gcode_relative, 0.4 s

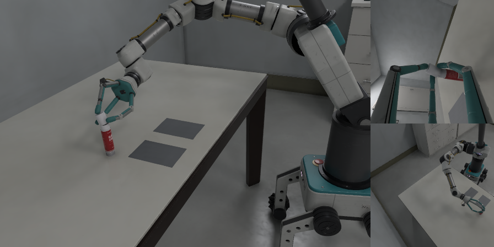R 789 287 765, 10 99 -10, -30 -7 -95, 28, tips 0 -19 198, 18 11 199, -18 11 199. Base. Camera 379 1041 1194, 19 -85 -50, -98 -18 -6

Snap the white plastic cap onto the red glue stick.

G91 G1 X-4.8 Y0.4 Z-2.3 A-0.8 B-12.4 C0.0 S13.3
M100 (index) -0.9 0.0 0.0
